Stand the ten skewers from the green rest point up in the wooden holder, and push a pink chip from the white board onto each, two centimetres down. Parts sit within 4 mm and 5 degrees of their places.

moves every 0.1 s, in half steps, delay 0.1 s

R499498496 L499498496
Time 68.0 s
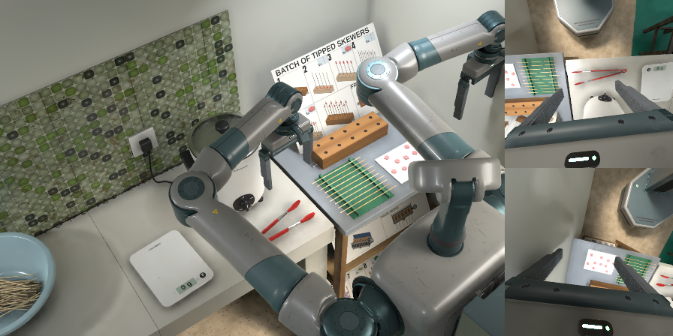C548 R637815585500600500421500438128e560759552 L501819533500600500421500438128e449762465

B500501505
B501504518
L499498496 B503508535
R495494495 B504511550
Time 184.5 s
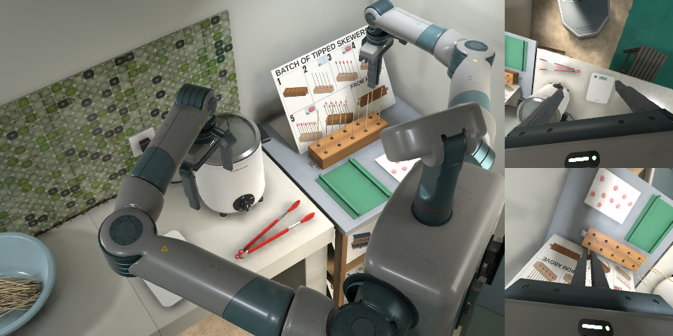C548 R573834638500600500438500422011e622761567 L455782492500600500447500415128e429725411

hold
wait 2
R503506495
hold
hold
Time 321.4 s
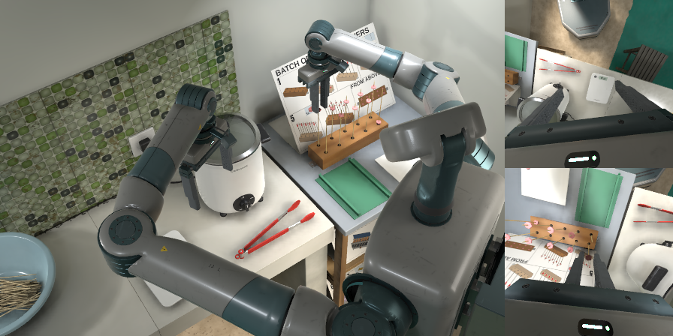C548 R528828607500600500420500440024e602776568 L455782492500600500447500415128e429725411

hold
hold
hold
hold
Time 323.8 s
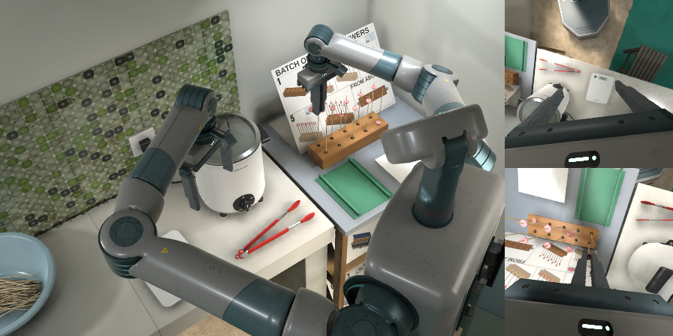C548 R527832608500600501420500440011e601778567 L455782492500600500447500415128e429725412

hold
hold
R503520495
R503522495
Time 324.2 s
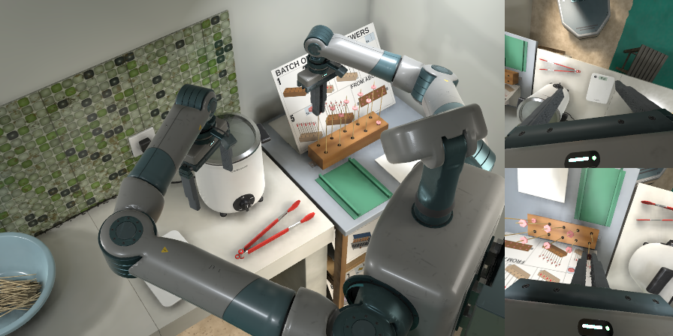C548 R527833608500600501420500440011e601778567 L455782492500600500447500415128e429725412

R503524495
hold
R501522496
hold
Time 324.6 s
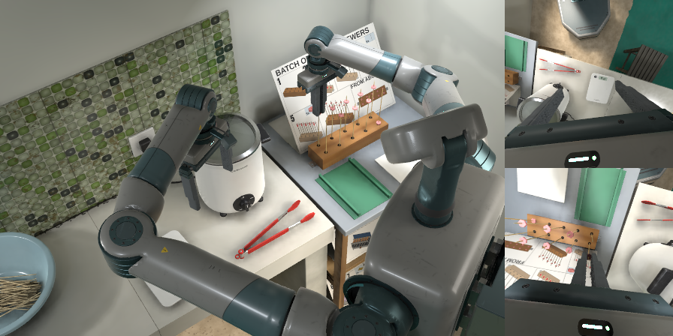C548 R527834608500600501420500440011e601779567 L455782492500600500447500415128e429725412

hold
hold
hold
hold
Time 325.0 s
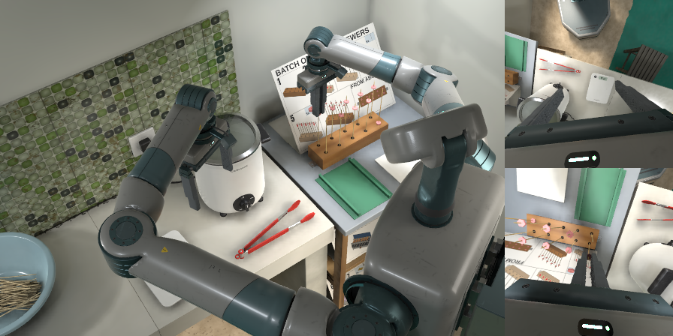C548 R527834608500600501420500440011e601779567 L455782492500600500447500415128e429725412

hold
hold
R503518495
R503522495
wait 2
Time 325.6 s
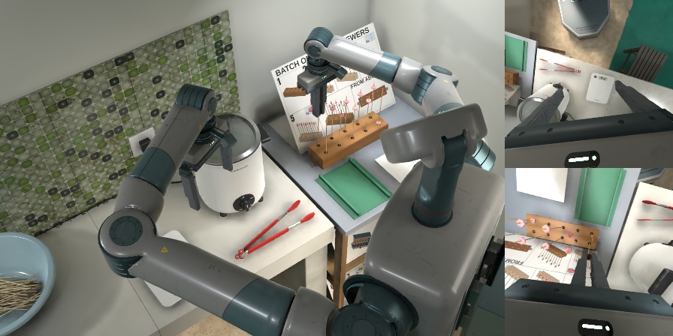C548 R527835608500600501420500440011e601779567 L455782492500600500447500415128e429725412

hold
hold
hold
hold
hold
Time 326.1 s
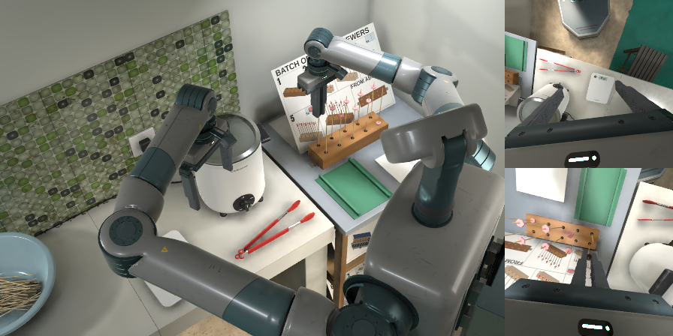C548 R527835608500600501420500440011e601779567 L455782492500600500447500415128e429725412

R501460496
R503414495e494462514
R511408495501500502500e515446517
R528440490501500504500e540452510
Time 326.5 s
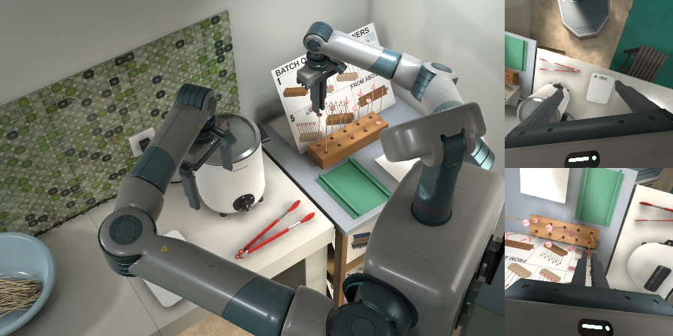C548 R527828608500600501420501440011e601777567 L455782492500600500447500415128e429725411

R553480483502500508500
R574496482501498512500
R598508479501498512500
R612516477501498512500
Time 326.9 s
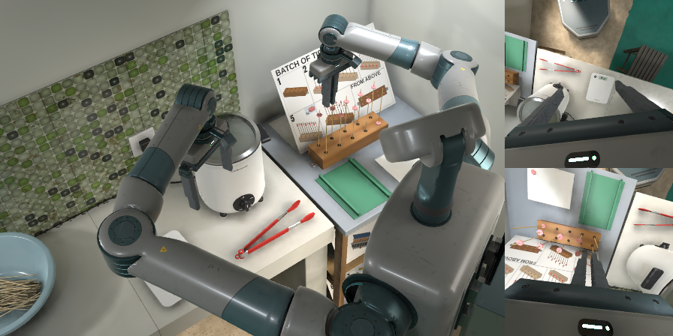C548 R536824606495600502420498440011e613769568 L455782492500600500447500415128e429725411

R620526475502498508500
R622536475501496504513
R620550477
R620562484498496499500
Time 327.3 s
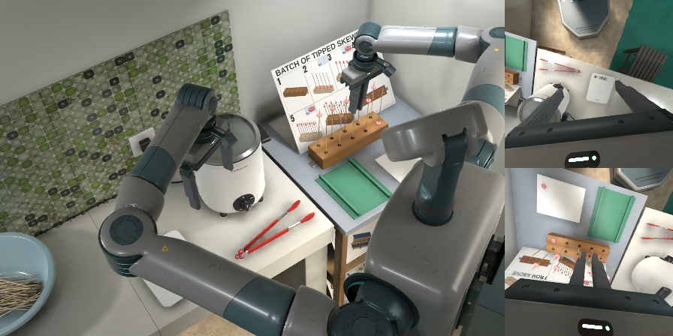C548 R557829603491600503422495438024e636749563 L455782492500600500447500415128e429725411

R617572487497498497500
R613578490498498494500
R613582490498498494500
R611584490498498494500
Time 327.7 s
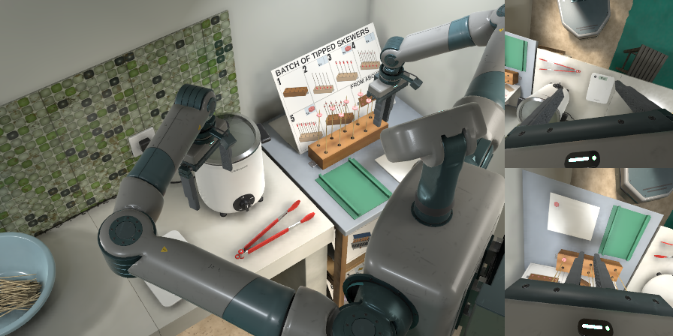C548 R577842601493600502422496437024e641729560 L455782492500600500447500415128e429725411

R611584490498498494500
R611582490498498494500
R611580490500498494500
R609578491500498494500
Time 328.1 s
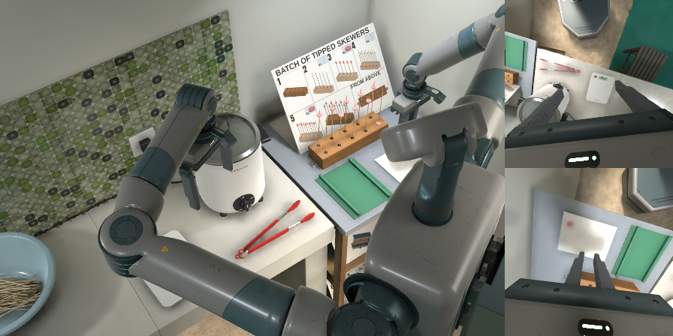C548 R596857600496600501423498436024e642727560 L455782492500600500447500415128e429725411

R601572491
R589562492499498496500
R566546492499498496500
R546532494
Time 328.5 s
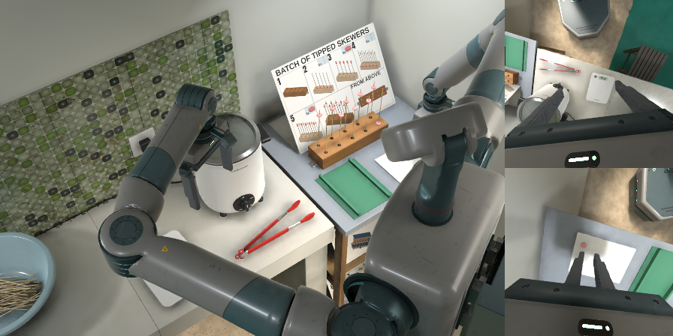C548 R613870598499600500424499435024e643731560 L455782492500600500447500415128e429725411

R526516497
hold
hold
hold
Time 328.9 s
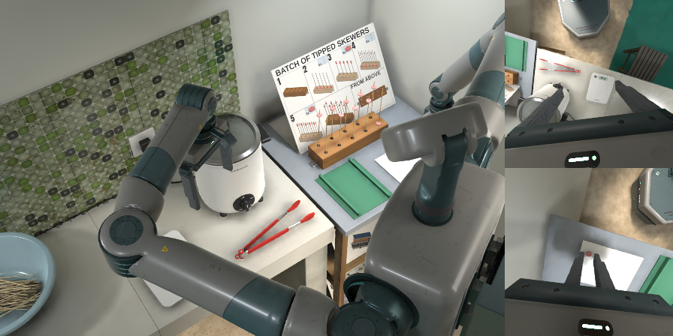C548 R618873598500600500424500435024e643733560 L455782492500600500447500415128e429725411

R501506498
R501514498502502499500
R501522498
R501526498
R501524498500502500500
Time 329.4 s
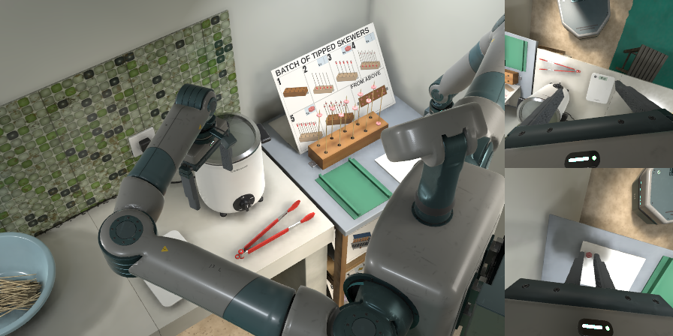C548 R618876598500600500424500435024e643735560 L455782492500600500447500415128e429725411

R501518498
R501510498
hold
hold
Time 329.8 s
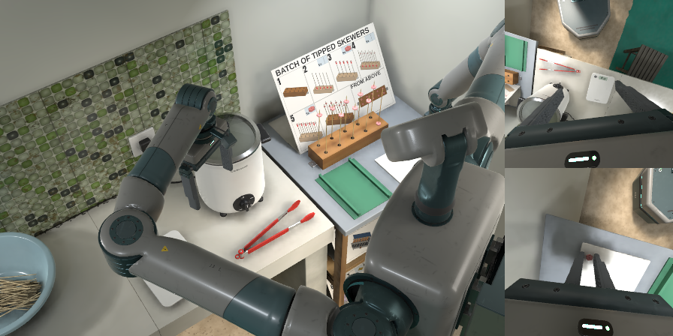C548 R618880598500600500423500436024e643739560 L455782492500600500447500415128e429725411

R499496498500500500496
hold
R499496498500500500496
hold
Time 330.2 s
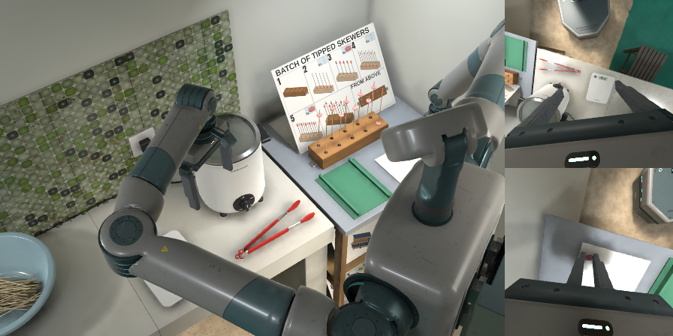C548 R618880598500600500423500436020e643739560 L455782492500600500447500415128e429725411

R501498496502500499496
hold
R501498498500500500496
R501498498500500500505
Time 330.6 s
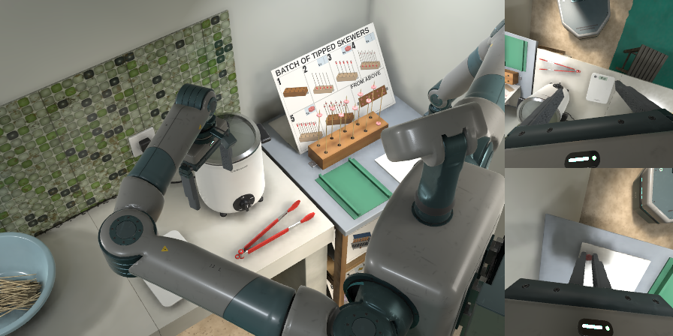C548 R618880598500600501423501436015e643739560 L455782492500600500447500415128e429725411

hold
hold
hold
R499490498
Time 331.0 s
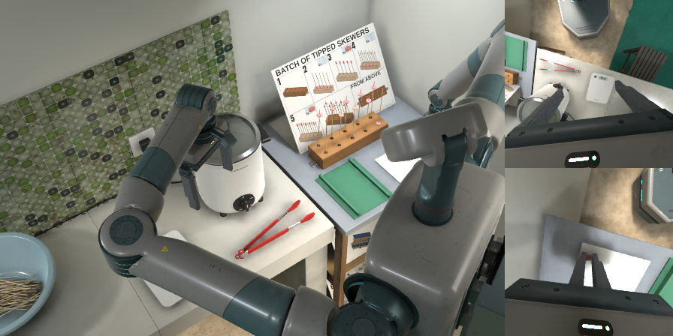C548 R618880598500600500423500436015e643739560 L455782492500600500447500415128e429725411

R497482497
R485466498500504500500
R468450496500510500500
R441434496500518500500
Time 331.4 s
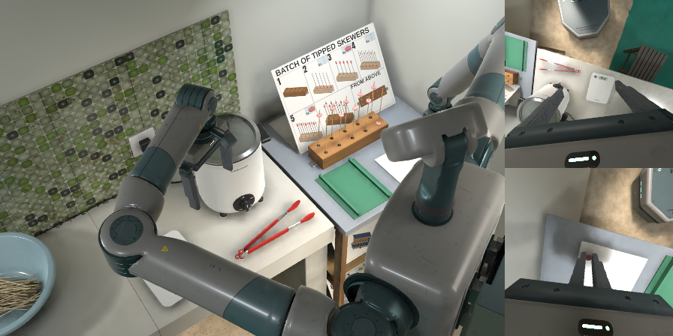C548 R617876598500600501422501437015e643737560 L455782492500600500447500415128e429725411

R418422496501524502500
R399414497501528502500
R387410496499532502500
R382410495499534502500
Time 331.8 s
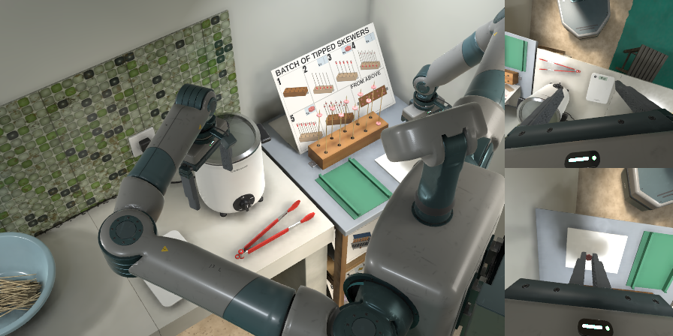C548 R602863598500600501414500449015e642730560 L455782492500600500447500415128e429725411

R378410494499536502500
R380410494501536502500
R378410494501534502500
R379410496501534502500
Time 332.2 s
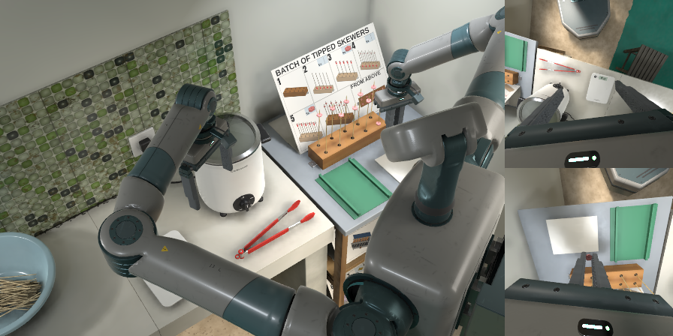C548 R581848597499600501405500469015e642730561 L455782492500600500447500415128e429725411

R377412497501536504500
R376416501501536504500
R375424507501536502500e429648522
R373440514498536501500
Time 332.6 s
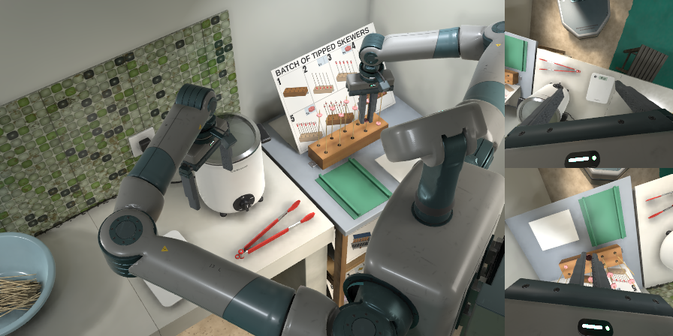C548 R559833597498600501401498490015e639744563 L455782492500600500447500415128e429725411

R375456520498534499500
R389476520499528496500
R409490517501522496500
R441500510501514496500
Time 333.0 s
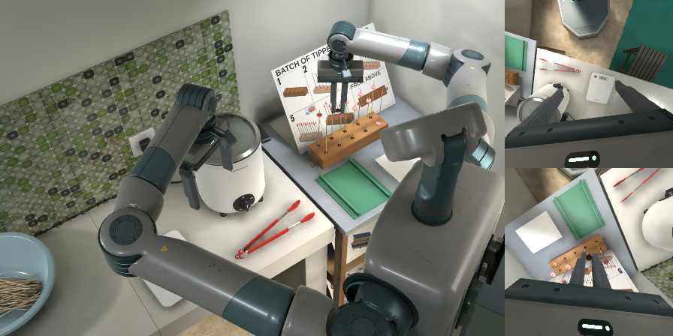C548 R539826601499600500400499509015e620767567 L455782492500600500447500415128e429725411

R468504505
R488504501
R498502499
hold
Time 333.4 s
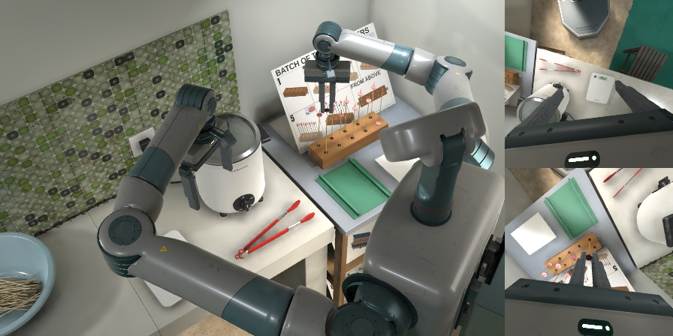C548 R533827603501600500401501514015e610773568 L455782492500600500447500415128e429725411

hold
hold
R500500492500502500500
R500500485
R499502480
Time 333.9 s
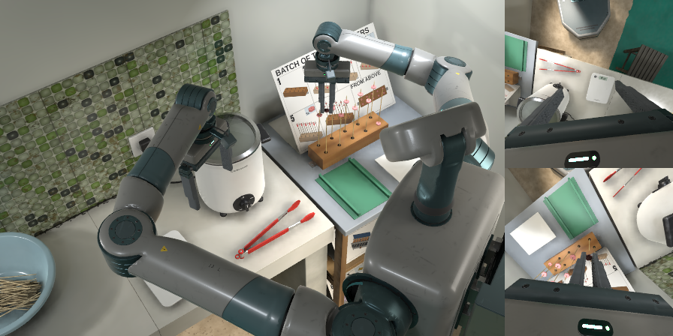C548 R533827603500600500401500514015e610773568 L455782492500600500447500415128e429725411

R500504477
R499506482
R501506489
R501506496
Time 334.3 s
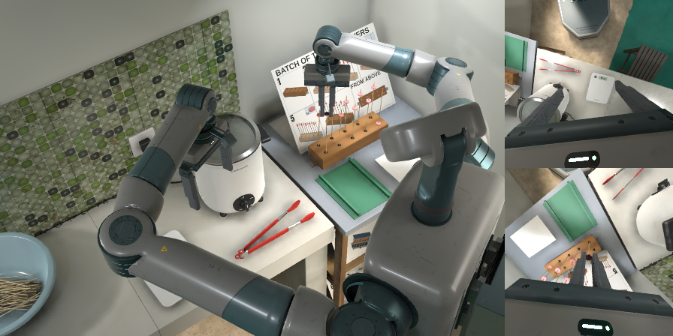C548 R533828599500600500401500515015e610773567 L455782492500600500447500415128e429725411

R501506498
hold
R501502496
hold
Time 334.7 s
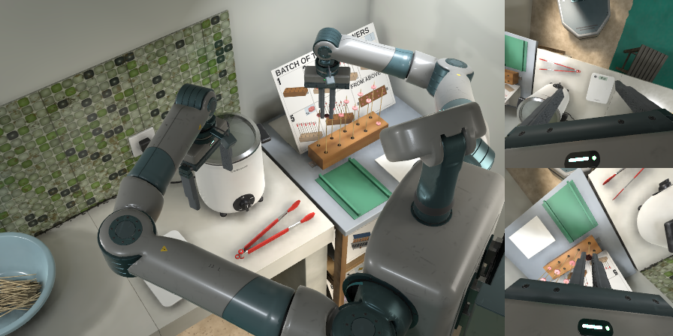C548 R533830599500600500401500515015e611774567 L455782492500600500447500415128e429725411

hold
hold
R500500500
R498504501
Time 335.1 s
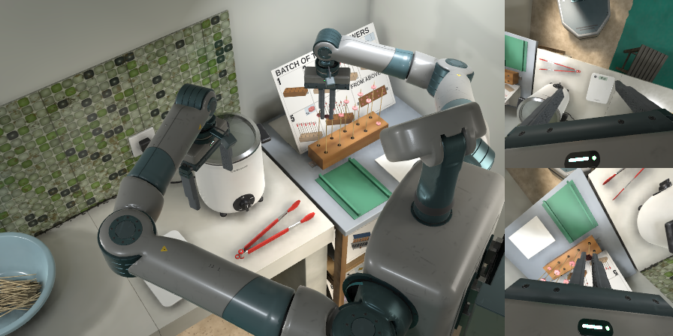C548 R533830599500600500401500515015e611774567 L455782492500600500447500415128e429725411

R498506501
hold
R503500495
R506500490
